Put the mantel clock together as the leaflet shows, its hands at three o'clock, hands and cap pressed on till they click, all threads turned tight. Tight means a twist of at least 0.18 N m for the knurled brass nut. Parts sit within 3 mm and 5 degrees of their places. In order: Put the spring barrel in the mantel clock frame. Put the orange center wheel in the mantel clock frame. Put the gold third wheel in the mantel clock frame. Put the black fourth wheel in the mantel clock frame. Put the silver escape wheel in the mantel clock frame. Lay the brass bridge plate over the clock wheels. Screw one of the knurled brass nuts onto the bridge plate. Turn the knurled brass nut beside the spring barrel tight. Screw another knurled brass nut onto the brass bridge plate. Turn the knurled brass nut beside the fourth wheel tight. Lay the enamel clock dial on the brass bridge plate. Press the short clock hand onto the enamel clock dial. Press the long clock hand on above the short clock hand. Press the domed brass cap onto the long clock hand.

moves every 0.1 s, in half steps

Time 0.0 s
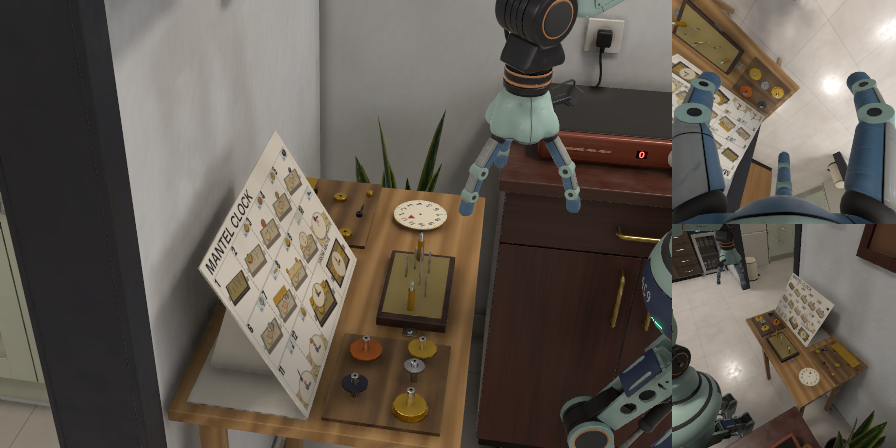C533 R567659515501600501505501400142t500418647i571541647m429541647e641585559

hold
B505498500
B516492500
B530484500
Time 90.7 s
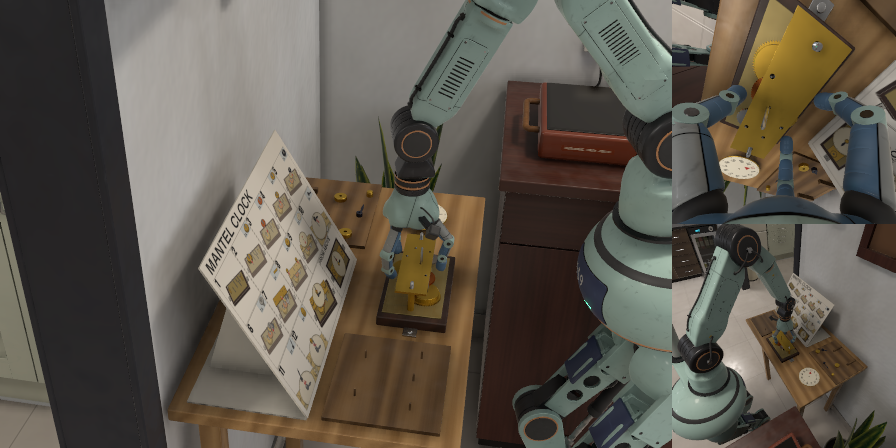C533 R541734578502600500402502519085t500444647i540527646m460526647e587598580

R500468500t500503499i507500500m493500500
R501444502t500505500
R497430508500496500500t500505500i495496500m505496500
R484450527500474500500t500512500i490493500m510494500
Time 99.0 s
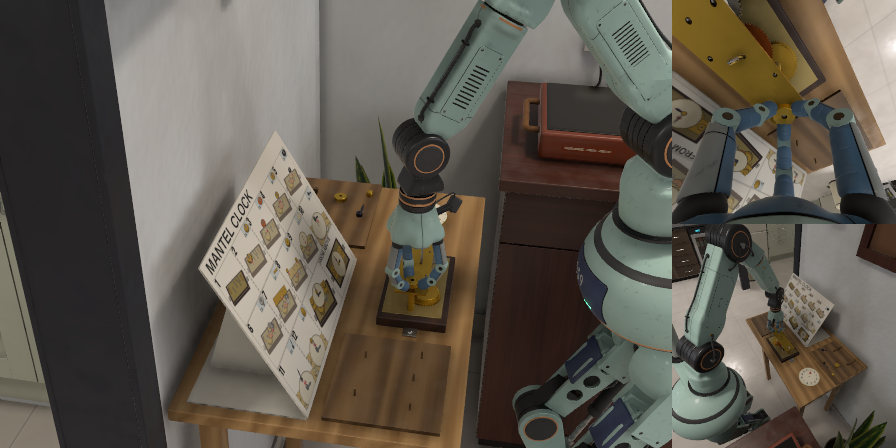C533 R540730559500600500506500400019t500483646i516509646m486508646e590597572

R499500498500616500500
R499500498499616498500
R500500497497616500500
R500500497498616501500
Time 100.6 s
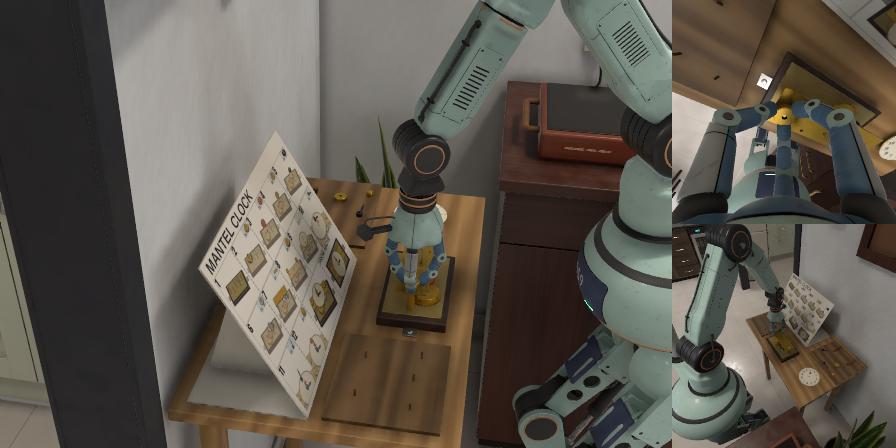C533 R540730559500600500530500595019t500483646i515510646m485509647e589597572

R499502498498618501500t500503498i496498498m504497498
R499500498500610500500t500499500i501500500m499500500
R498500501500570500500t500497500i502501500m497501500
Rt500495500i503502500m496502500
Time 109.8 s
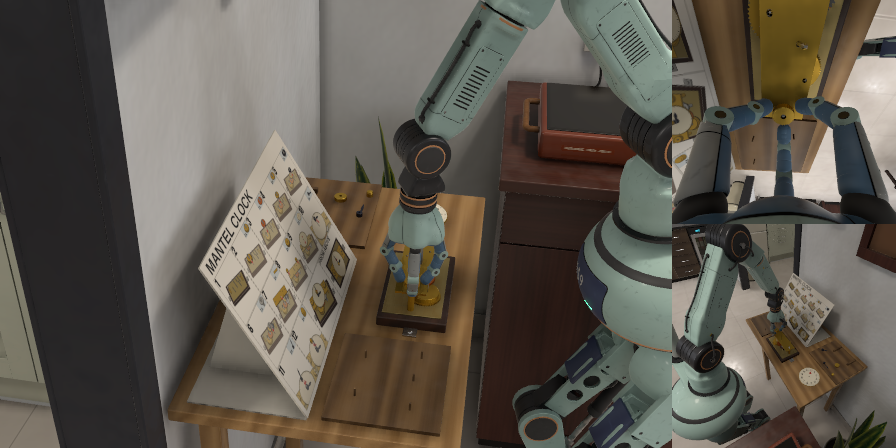C533 R541731559500600500587500451031t500477646i520512647m480512647e590597572

R500500500501380502500
R500500500500408500500t500504500i495497500m505497500
R500500500500458500500t500506500i495497500m505498500
R500500500500516500500t500501500i499499500m505498500
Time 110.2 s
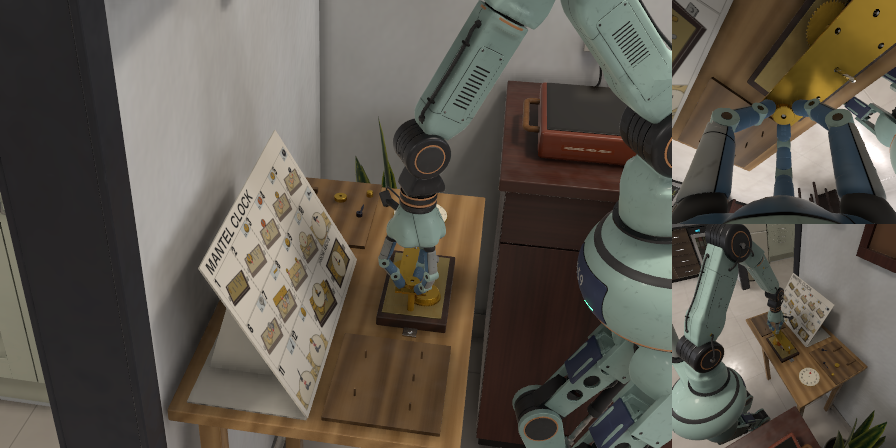C533 R541731559500600500600500499022t500481648i516510648m484509647e590597572

R500500500500572500500t500503498i495497497m504498498
R500500500500606500500t500508495i488493493m510494494
R500500500499618498500t500513494i484491491m514490491
R500500500499620498500t500514494i483491490m515489490
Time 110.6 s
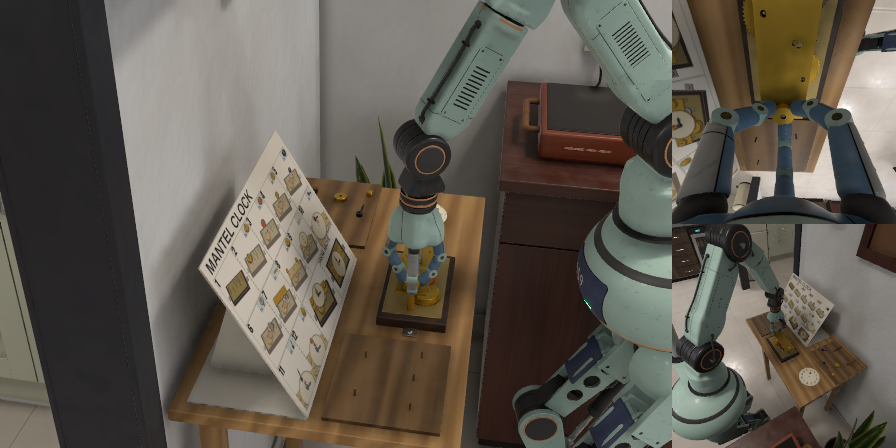C533 R541731559500600500570500429019t500481646i515508646m486509646e590597572

R500500500500618500500i483492491
R500498500500618500500m514488491
R500498500499618498500
R500500500499618498500
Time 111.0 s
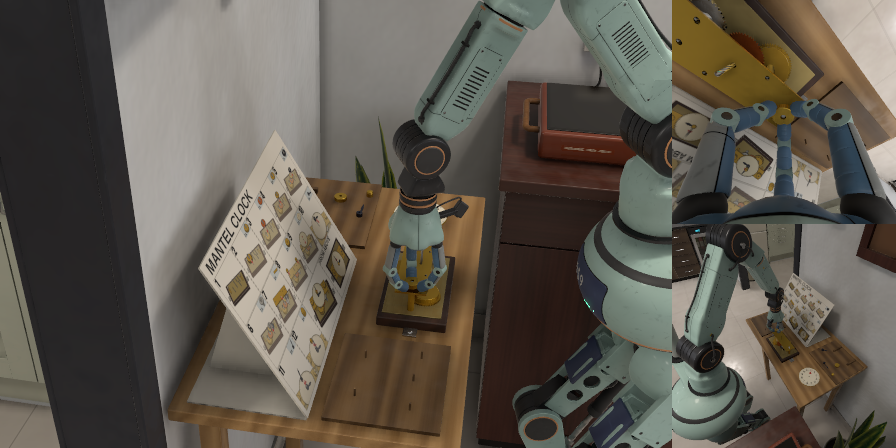C533 R540731559500600500490500401019t500482646i515508646m485509646e589597572

R500498500500618500500
R500498500500620500500
R501498502497618500500
R501498502497618500500
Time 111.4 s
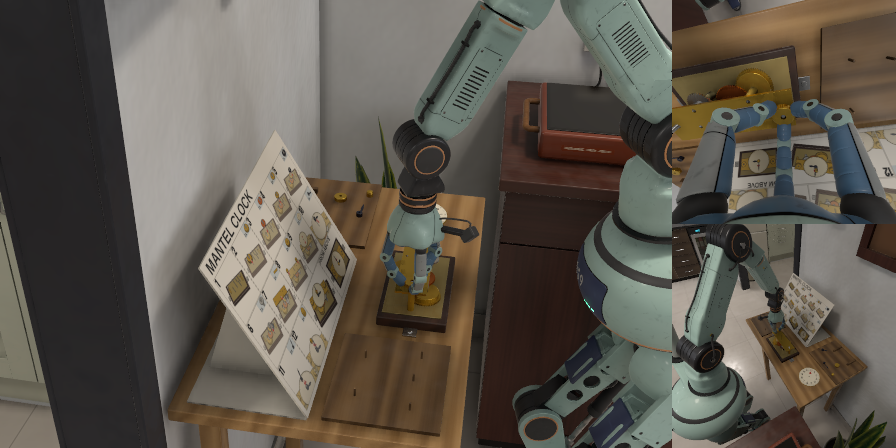C533 R540731559500600500416500445019t500482646i515509646m485509646e589597572

R502498499500618500500
R502498499500620500500
R502498499499618498500
R502498499497618500500
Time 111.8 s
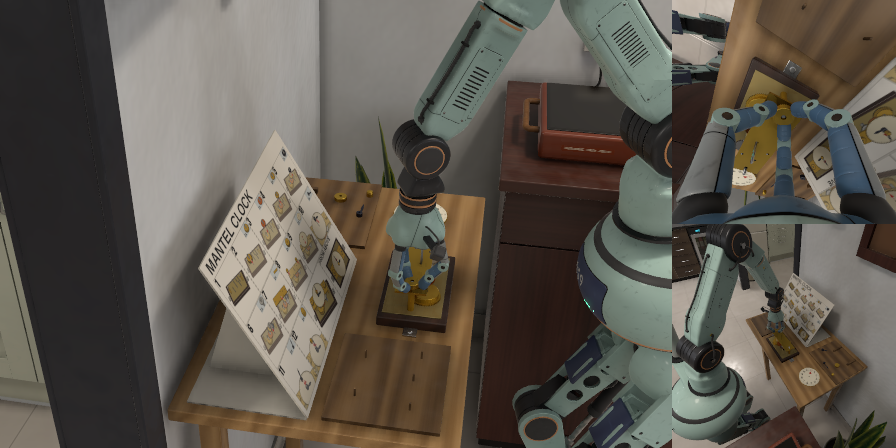C533 R540731559500600500405500531019t500482646i514509646m485509647e589597572

R502498499498618501500
R502498499500620500500
R502498499499618498500
R502498499499618498500m516487490
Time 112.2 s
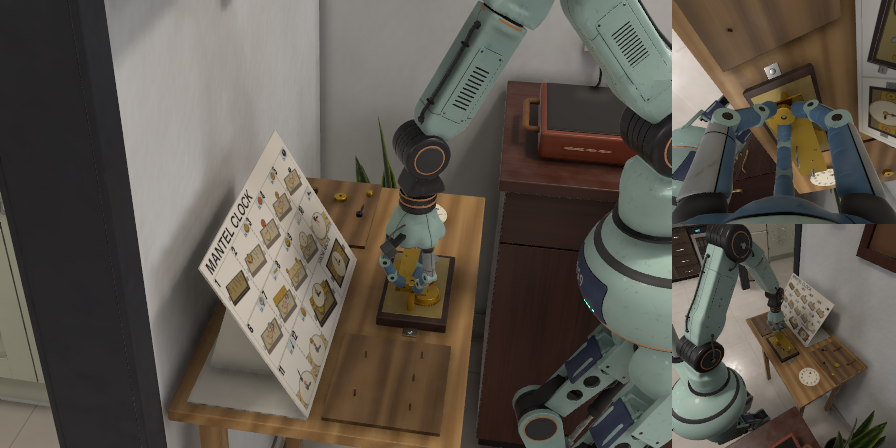C533 R540731559500600500465500594019t500483646i514509647m485509647e589597572

R502498499500618500500
R502498499500618500500
R502498499498620501500
R502498499498618501500t500506498i491495496m508493496
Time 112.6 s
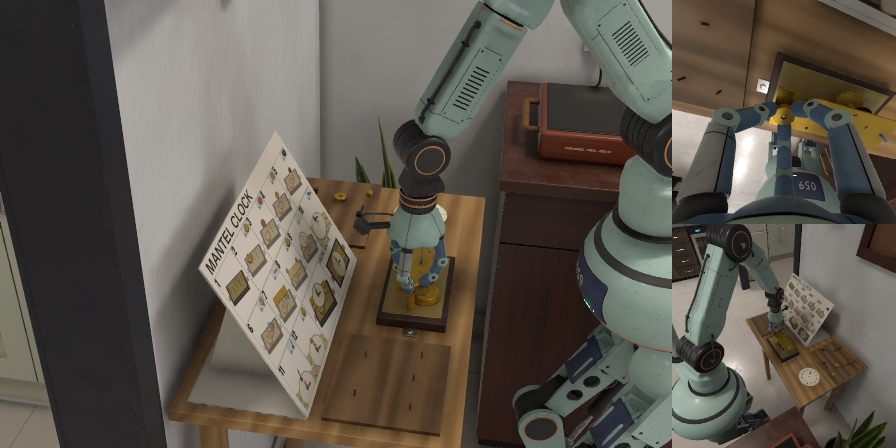C533 R540731559500600500551500586019t500482646i515509647m485509646e589597572

R500498497499618498500t500501500i499500500m500500501
R500498497499590498500t500498500i502501500m498501500
R499500498500546500500t500496499i503502499m496502499
R500500500t500495499i504503499m495502499
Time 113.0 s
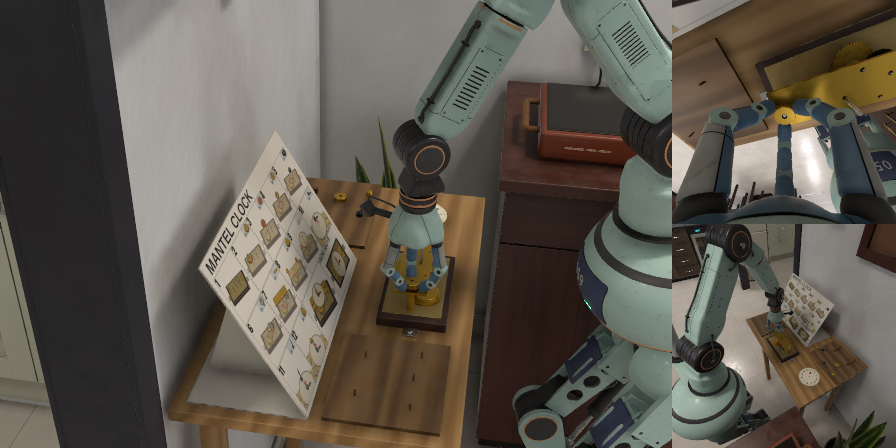C533 R540731559500600500587500549025t500479646i518510647m483511646e589597572

Rt500496500i504503499
Ri503502500
R500500500500474500500i501500500
R500500500500426500500
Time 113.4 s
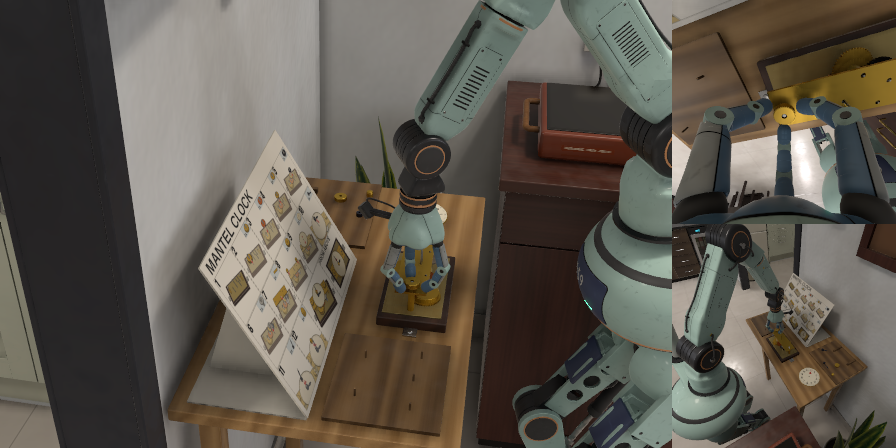C533 R541731559500600500579500561032t500476646i521512646m480512646e589597572

R500500500501392502500
R500500500501382502500
R500500500500382500500
R500500500500382500500
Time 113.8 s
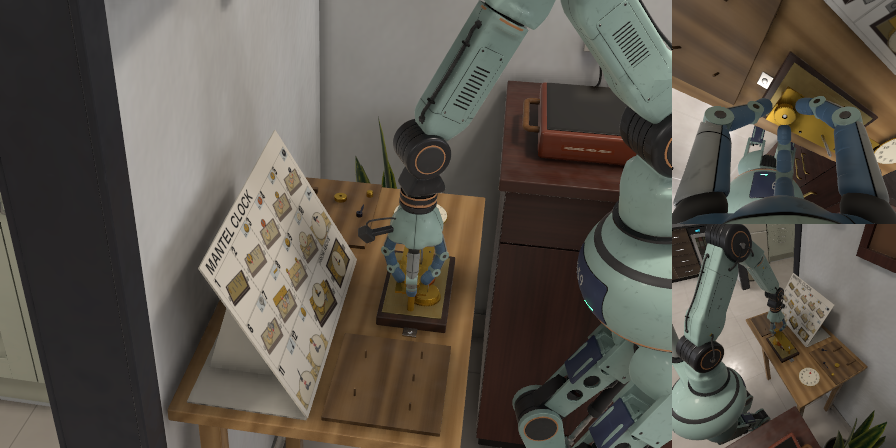C533 R541731559500600500503500600032t500476646i521512646m479512646e590597572

R500500500501382502500
R500500500501382502500
R500500500500382500500
R500500500502382499500
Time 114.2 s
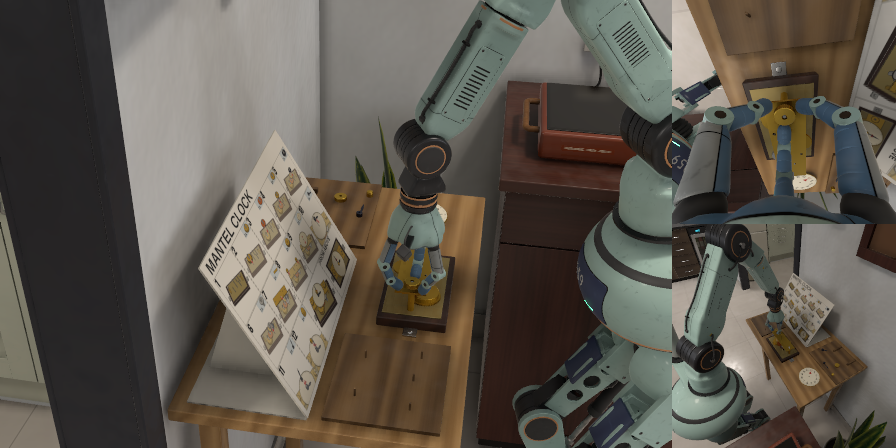C533 R540731559500600500424500565032t500476646i521512646m479512646e590597572

R500500500503380500500
R500500500501380502500
R500500500500382500500
R500500500500382500500
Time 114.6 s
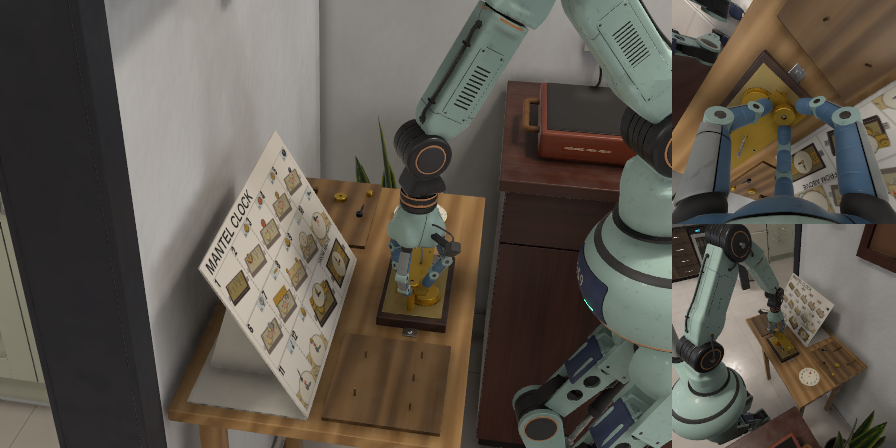C533 R541731559500600500402500482032t500476646i521512646m479512646e590597572

R500500500500382500500
R500500500501382502500
R500500500503382500500
R500500500503380500500
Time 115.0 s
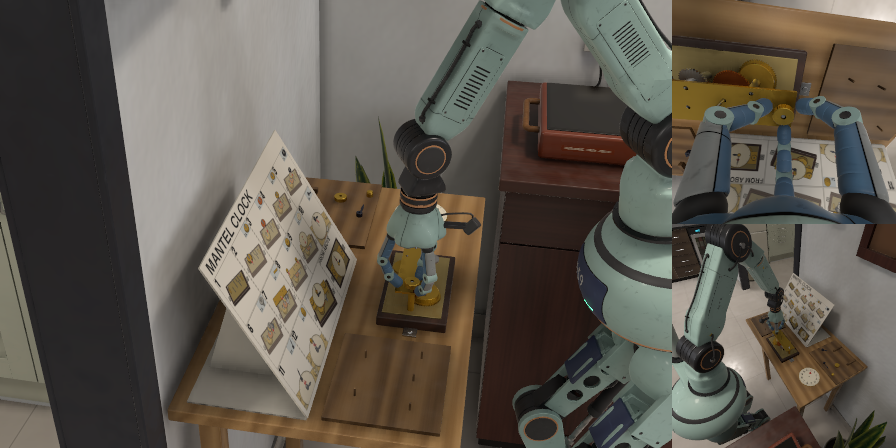C533 R541731559500600500452500412032t500476646i521512646m479512646e590597572

R500500500500380500500
R500500500500382500500
R500500500501384502500
R500500500501382502500
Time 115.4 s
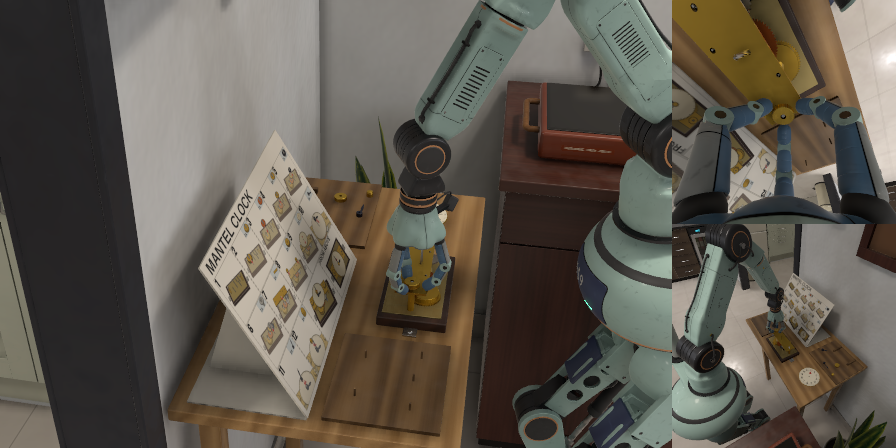C533 R541731559500600500538500408032t500476646i521512646m479512646e590597572

R500500500501382502500
R500500500501380502500
R500500500503382500500t500505500i496498500m504497500
R500500500502382499500
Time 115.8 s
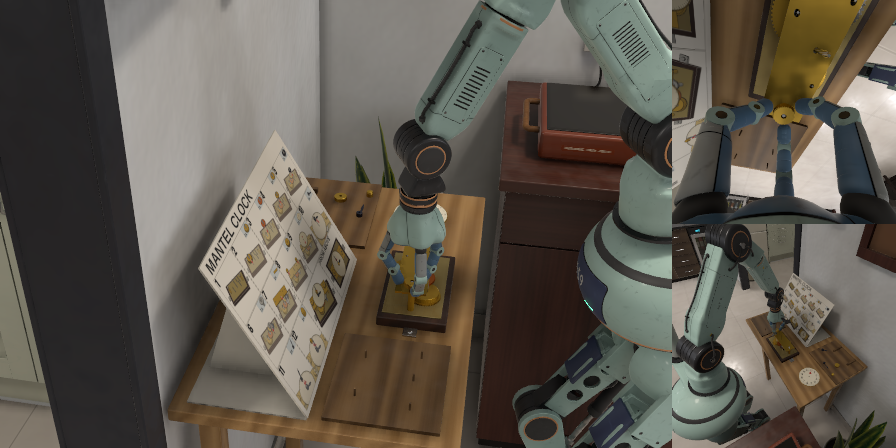C533 R541731559500600500596500472028t500478647i519511646m481511647e590597572

R500500500500408500500t500505500i496498500
R500500500500456500500t500501500i496498500m504498500
R500500500500516500500t500499500i496498500m504498500
R500500500500574500500i500499500m504498500
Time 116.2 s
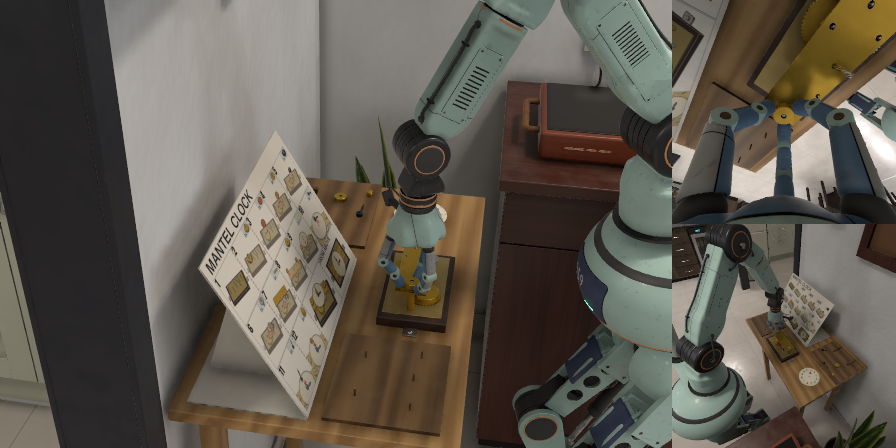C533 R541731559500600500599500488023t500479647i517509647m484510647e589597572

R500500500500606500500t500504498i496498498m503498498
R500500500500618500500t500510496i490495495m508493495
R500500500498618501500t500514494i484491491m515490490
R500500500497620500500i484491491m516490490
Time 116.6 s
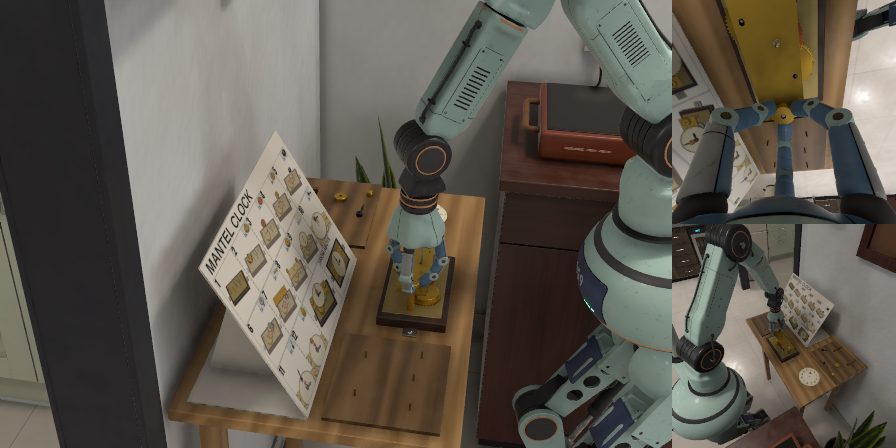C533 R540731559500600500554500416019t500482646i515508646m486509646e590597572

R500498500499620498500m515490491
R500498500499618498500i485492492
R500498500499620498500
R500498500499618498500
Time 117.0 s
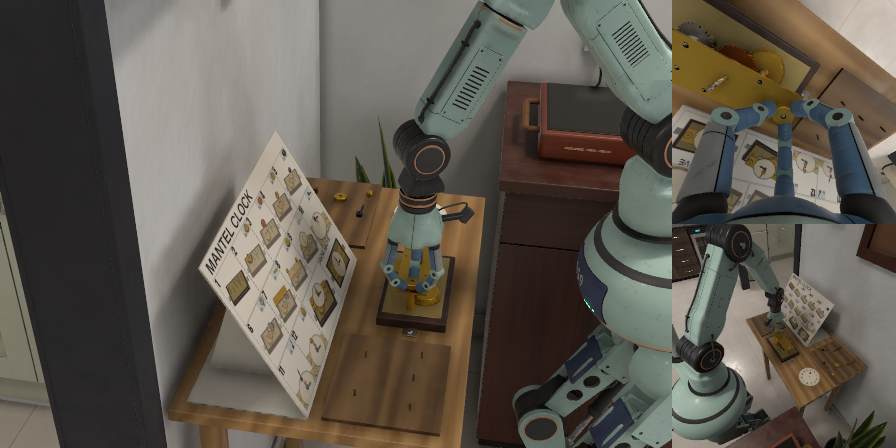C533 R540731559500600500467500405019t500482646i515508646m486509646e589597572

R500500500500618500500
R503498500500616500500
R503498500499618498500
R502498499499620498500
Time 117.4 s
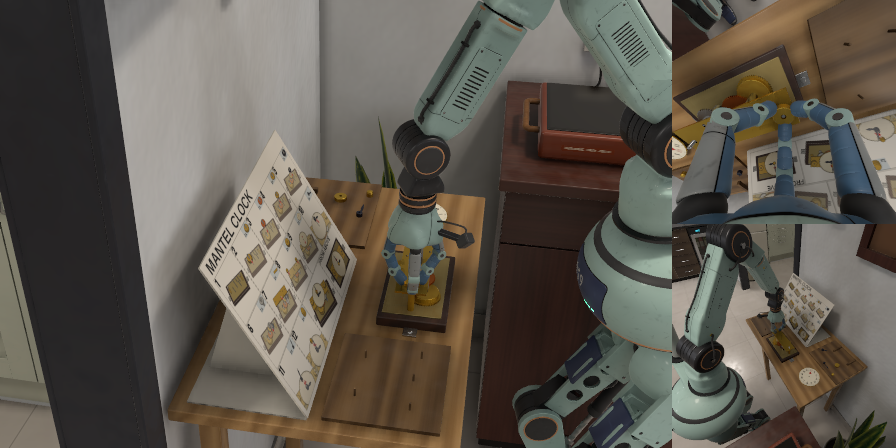C533 R540731559500600500406500465019t500482646i515508646m486510646e589597572

R502498499500618500500
R502498499498618501500
R502498499498620501500
R502498499499618498500
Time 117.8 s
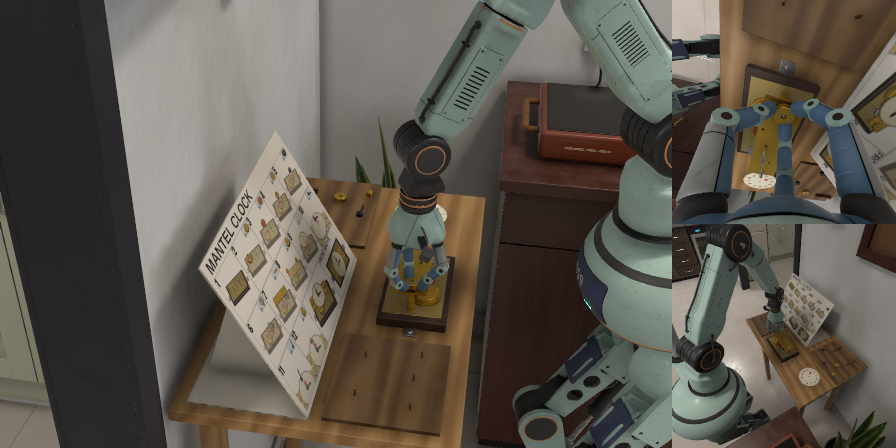C533 R540731559500600500414500551019t500482646i515509646m486510646e589597572

R502498499499620498500
R502498499498620501500i484492491
R502498499498618501500
R500498497499618498500
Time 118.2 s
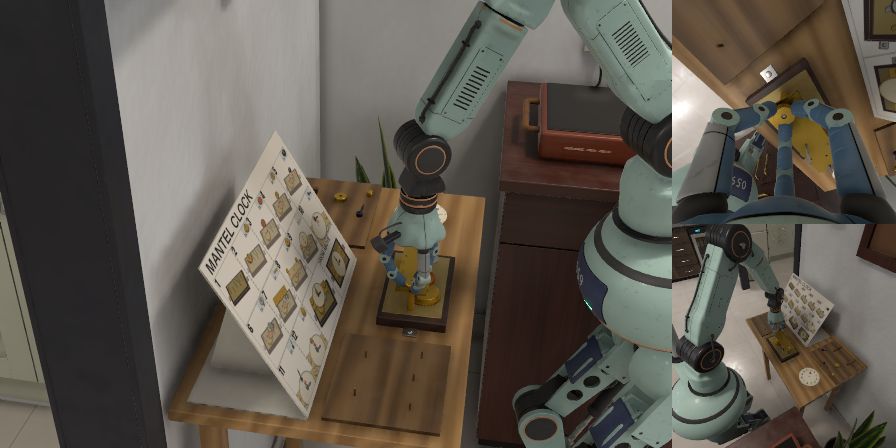C533 R540731559500600500486500599019t500482646i515509646m486510646e589597572

R500498497499618498500
R502498499500618500500
R502498499500616500500t500506497i492496496m508495496
R500498497500618500500t500501500i499500500m500500501
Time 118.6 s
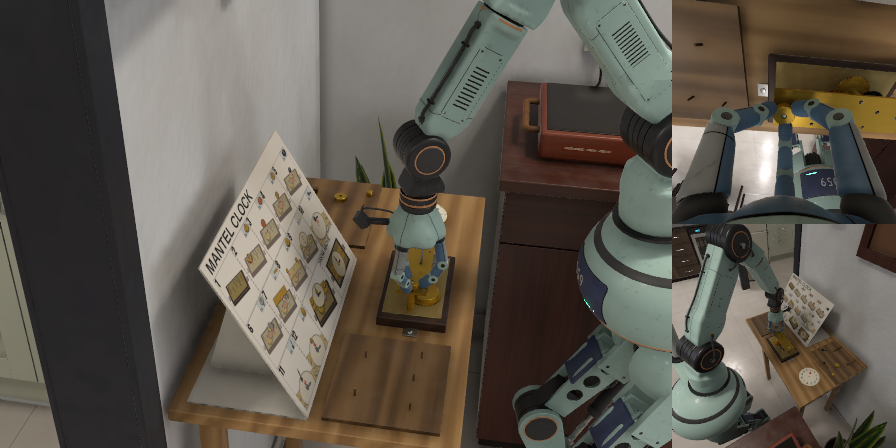C533 R541731559500600500568500573020t500482646i516509646m486510646e589597572

R499498498500592500500t500498500i501501500m498501500
R500498500500544500500t500496500i503502500m496502500
hold
hold
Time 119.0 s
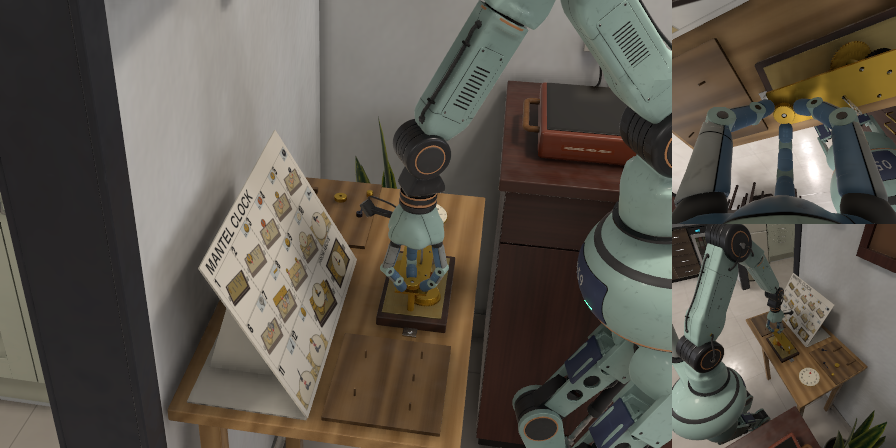C533 R541731559500600500587500549027t500478646i519511646m483513646e590597571

Rt500499500i501501500m497500500
R500500500500472500500t500499500i501501500
R500500500500426500500t500498500i501501500m498500500
R500500500500392500500m498500500
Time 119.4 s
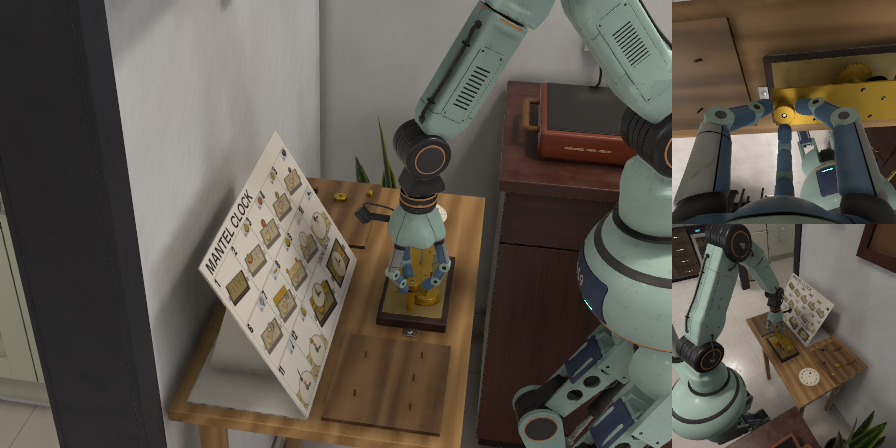C533 R541731559500600500564500577031t500477646i520512646m480512646e590597572

R500500500500384500500
R500500500501382502500
R500500500501382502500
R500500500500380500500
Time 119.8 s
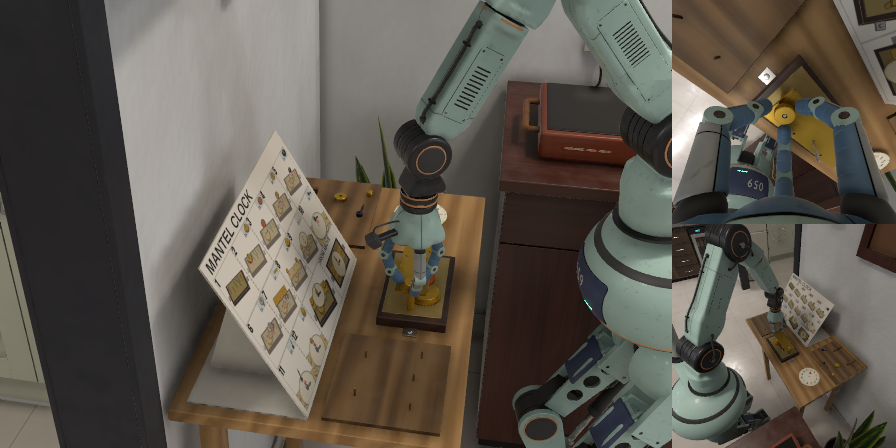C533 R541731559500600500480500598032t500476646i520512647m479512647e590597571

R500500500500382500500
R500500500500384500500
R500500500500382500500
R500500500501382502500
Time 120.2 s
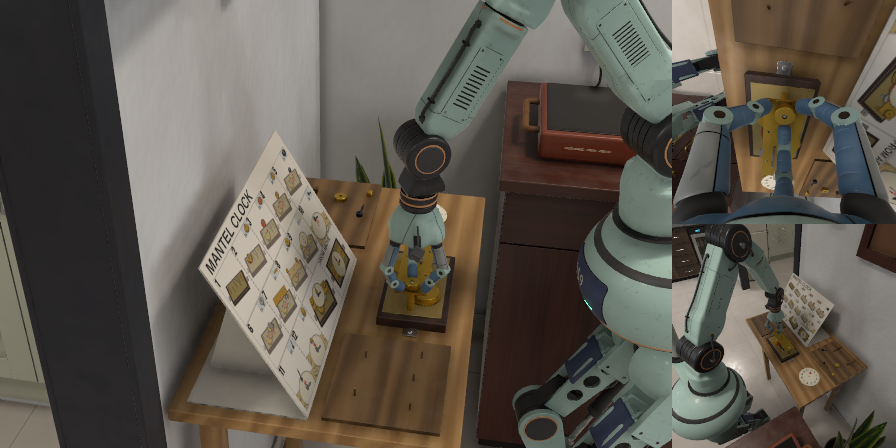C533 R541731559500600500411500546032t500476646i520512647m479512647e590597572

R500500500501382502500
R500500500502382499500
R500500500502382499500
R500500500501380502500
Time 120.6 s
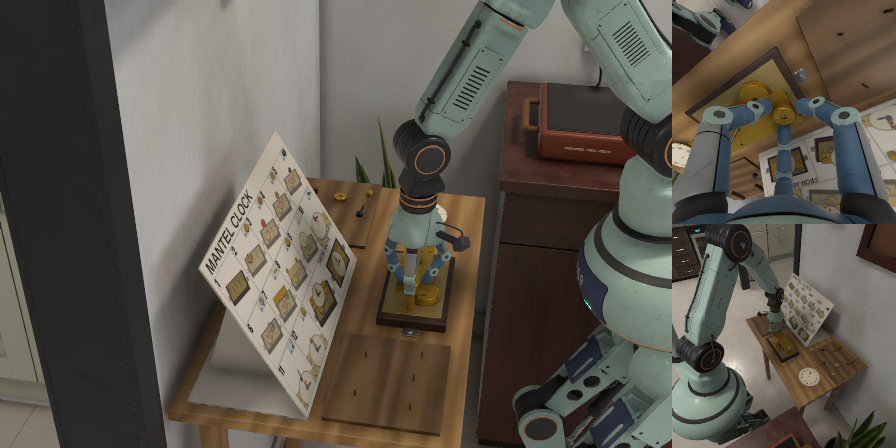C533 R541731559500600500408500460032t500476646i520512647m479512647e590597572

R500500500501382502500
R500500500500382500500
R500500500500384500500
R500500500501380502500
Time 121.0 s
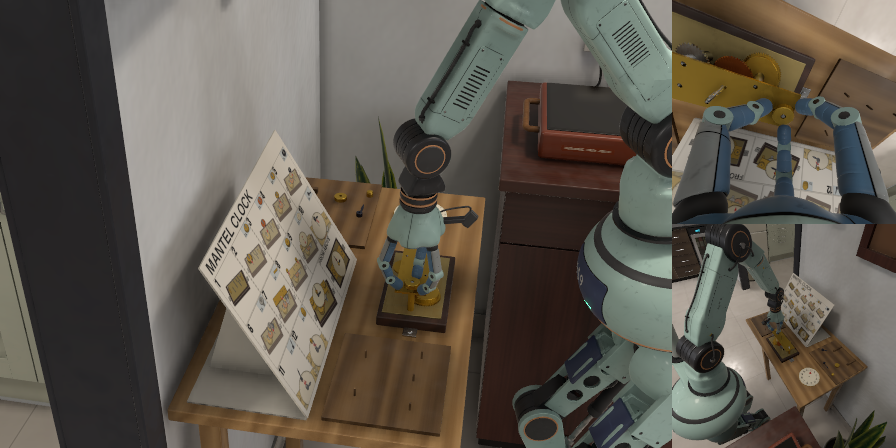C533 R541731559500600500474500403032t500476646i520512647m479512647e590597572

R500500500501382502500
R500500500503384500500
R500500500503382500500
R500500500500380500500
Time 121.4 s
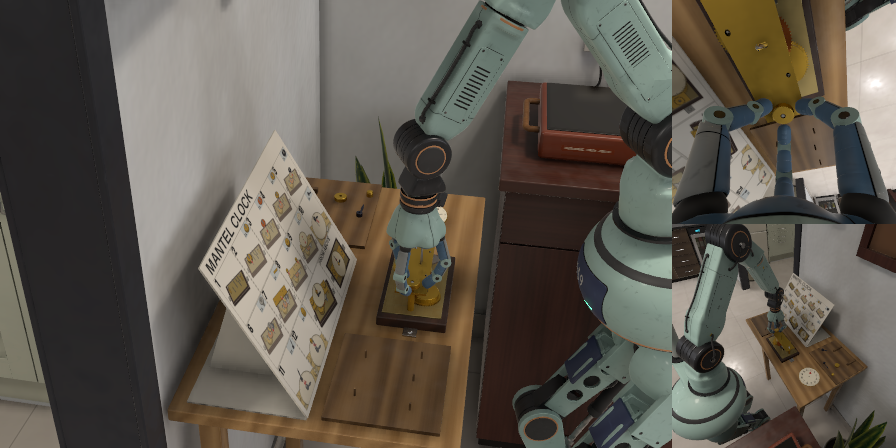C533 R541731559500600500559500419032t500476646i520512647m479512647e590597572

R500500500500382500500
R500500500501382502500t500504500i496497500m504497500
R500500500501382502500
R500500500500408500500i496497500m504497500
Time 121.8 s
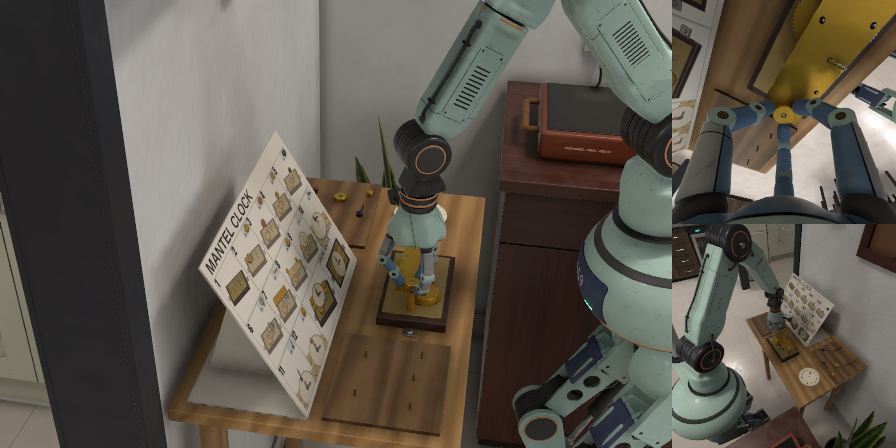C533 R541731559500600500600500493025t500479646i518510647m482510647e590597572

R500500500500456500500t500504501i496498500m504498500
Ri499500500m504498500
Rt500499500m504498500
Rt500505497i493495496m506497497
Rt500514493i482489490m515491491
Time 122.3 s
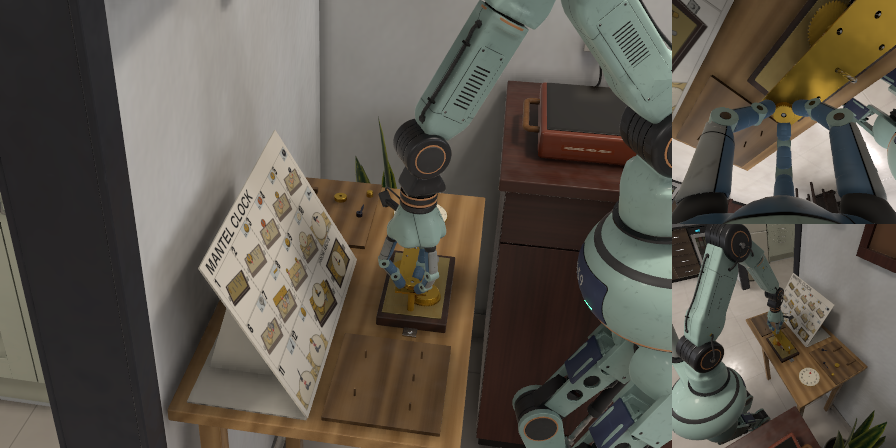C533 R541731559500600500600500504021t500481646i516509647m485508647e590597572

Rt500518491i477486486m520488486
R498500501500522500500t500517492i478488487m519489488
R500500500500560500500
R500498500500586500500
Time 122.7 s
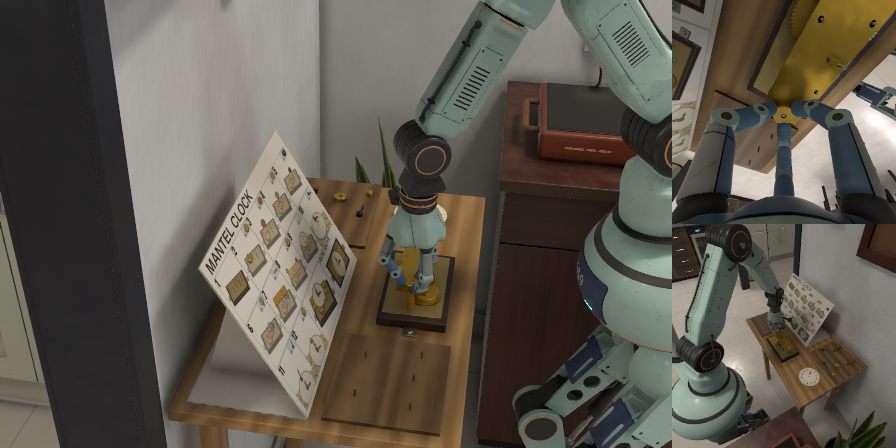C533 R541731559500600500597500474019t500482646i515509646m486508646e589597572

R500498500499596498500t500517491i478487486m520488487
R500498500499596498500t500519490i476485484m523487484
R500498500500596500500t500522488i473484481m525485482
R500498500500596500500t500523488i472483480m527485481
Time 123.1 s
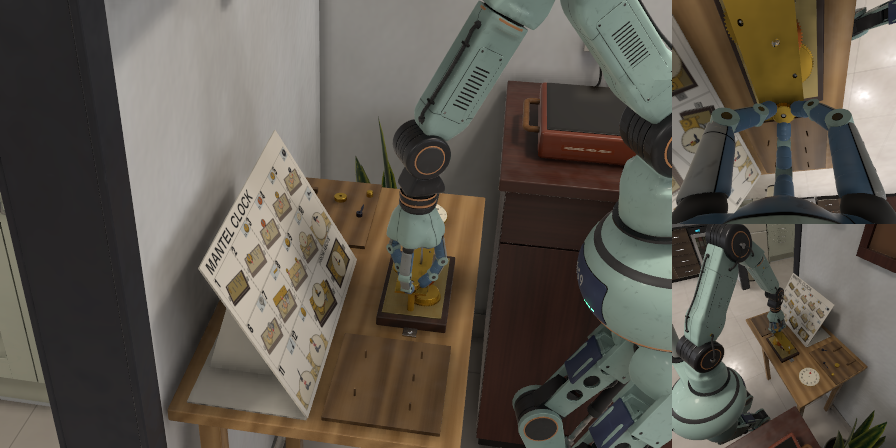C533 R540731559500600500555500417018t500482646i515509646m486508646e589597572

R500498500500594500500
R500498500499598498500
R500498500499596498500
R503498500500596500500
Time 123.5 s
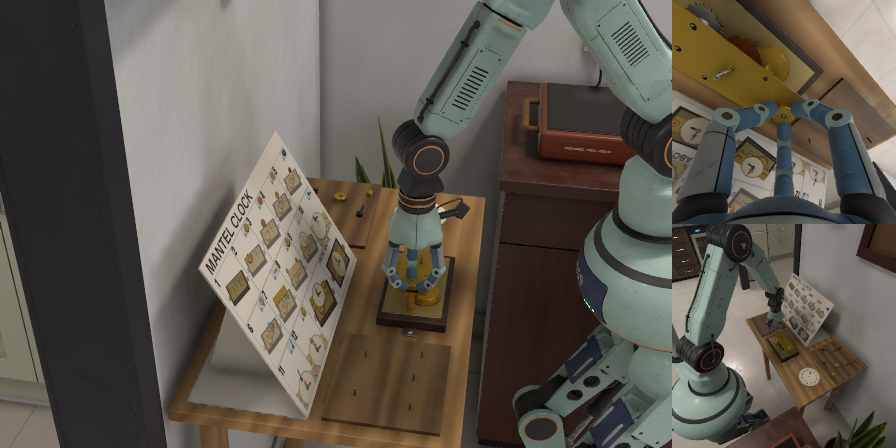C533 R540731559500600500486500401018t500482646i515509646m486508646e589597572

R503498500500596500500
R502498499498596501500
R502498499497596500500
R502498499499598498500
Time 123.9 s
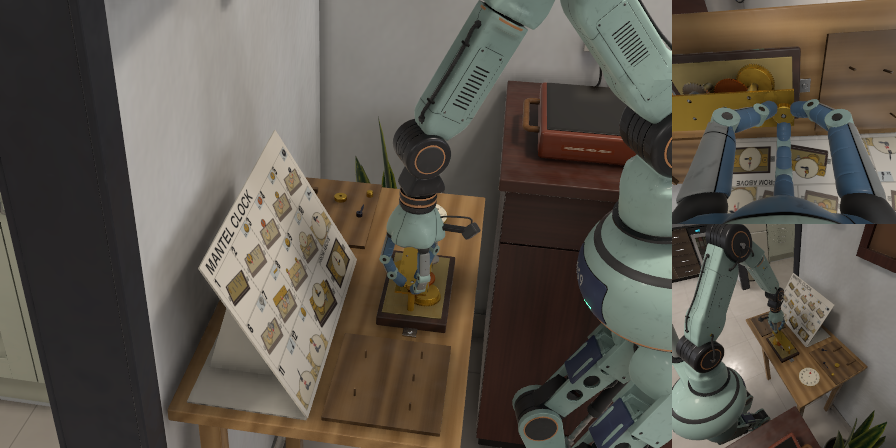C533 R540731559500600500424500435018t500483646i514509646m486508646e589597572

R502498499499596498500
R502498499500586500500
R502498499500568500500
R502498499500552500500
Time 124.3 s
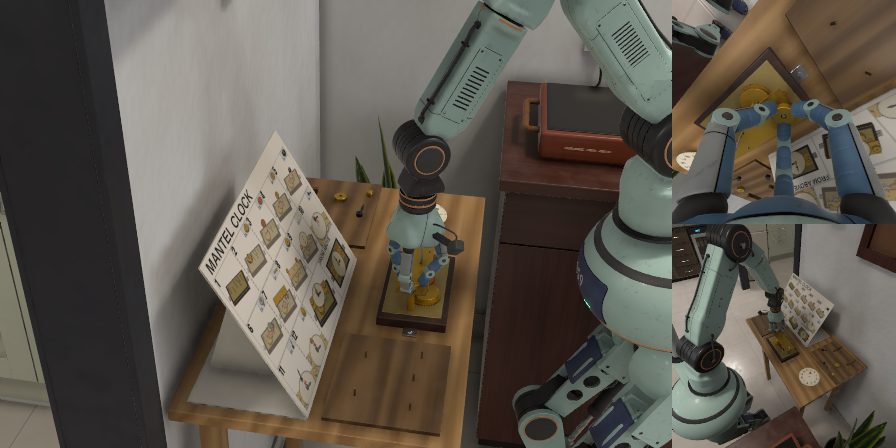C533 R540731559500600500401500488018t500483646i514509646m486508646e589597571

R502498499498546501500t500522488i473483481m527484480
R502496499498548501500
R502496499499548498500
R502498499499548498500
